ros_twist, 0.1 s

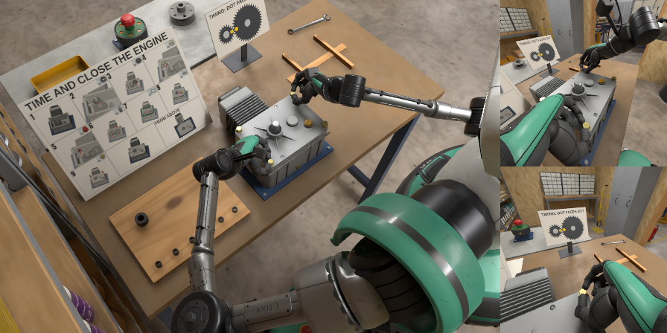R 517 -96 1006, 37 43 -82, 75 -66 0, 1, tips 18 36 106, 19 60 108, 7 44 67, -10 41 60, -22 40 54. L 393 91 1005, -38 -43 -82, -75 66 0, 3, tips 18 -34 106, 19 -59 109, 6 -45 63, -10 -42 56, -22 -42 51. Base. Camera 5 471 1926, 39 -32 -87, -63 -78 0

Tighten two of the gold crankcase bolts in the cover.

right_twist: {linear: {x: 0.004, y: -0.004, z: 0.003}, angular: {x: 0.01, y: 0.01, z: -1.32}}
right_gripper: {position: 0.000}
right_thumb: {thumb_x: 0.000, thumb_y: 0.008, thumb_z: -0.010}
right_index: {index_x: 0.000, index_y: 0.000, index_z: 0.000}
right_middle: {middle_x: 0.000, middle_y: 0.000, middle_z: 0.000}
right_ring: {ring_x: 0.004, ring_y: 0.009, ring_z: -0.009}
right_little: {little_x: 0.000, little_y: 0.000, little_z: 0.000}
left_twist: {linear: {x: 0.000, y: -0.001, z: 0.006}, angular: {x: -0.01, y: -0.01, z: -1.29}}
left_gripper: {position: 0.000}
left_thumb: {thumb_x: 0.000, thumb_y: 0.000, thumb_z: 0.000}
left_index: {index_x: 0.000, index_y: 0.000, index_z: 0.000}
left_middle: {middle_x: 0.000, middle_y: 0.000, middle_z: 0.000}
left_ring: {ring_x: 0.000, ring_y: 0.000, ring_z: 0.000}
left_little: {little_x: 0.000, little_y: 0.000, little_z: 0.000}
cmd_vel: {linear: {x: 0.000, y: 0.000}, angular: {z: 0.00}}
